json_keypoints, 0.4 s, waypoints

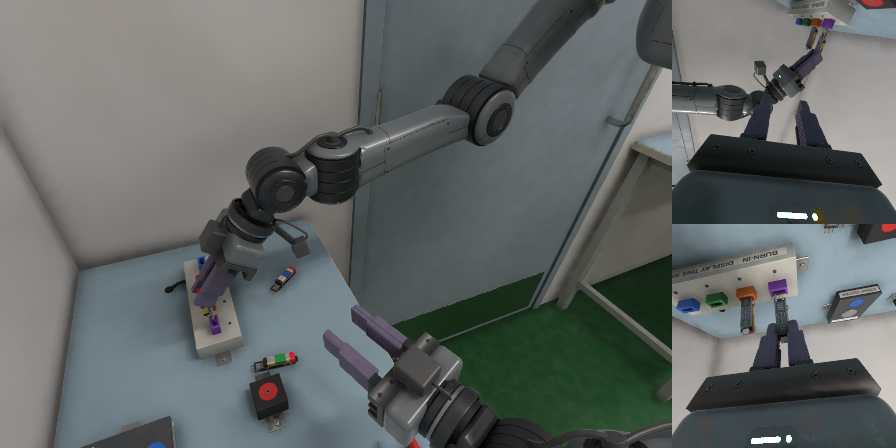R 763 -199 114, 59 -3 -81, 5 100 0, 16. L 625 -10 172, 32 -95 0, 94 32 -12, 36. Base. Camera 767 232 547, -36 -71 -61, -90 44 2
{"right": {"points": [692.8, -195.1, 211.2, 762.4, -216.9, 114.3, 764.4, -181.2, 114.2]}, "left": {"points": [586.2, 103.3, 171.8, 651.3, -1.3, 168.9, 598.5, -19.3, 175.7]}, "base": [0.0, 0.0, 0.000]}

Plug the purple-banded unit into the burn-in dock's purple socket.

{"right": {"points": [691.7, -195.0, 202.4, 761.8, -208.8, 105.5, 762.9, -188.9, 105.5]}, "left": {"points": [586.1, 103.3, 171.9, 651.3, -1.3, 169.0, 598.5, -19.3, 175.7]}, "base": [0.0, -0.2, 0.000]}
